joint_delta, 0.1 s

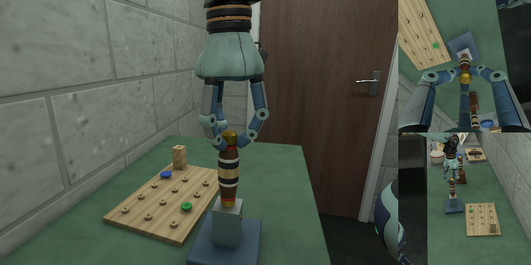R joints -48 13 105 -6 58 -93, 299 328 1070, -1 -1 -100, -81 59 0, 19, tips 0 -16 146, 16 8 146, -15 9 146. Torso joints 285. Base. Camera 133 633 1190, 56 -77 -30, -82 -58 -2

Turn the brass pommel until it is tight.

R498502497497502773485t500511495i483492491m514491492 B500500500
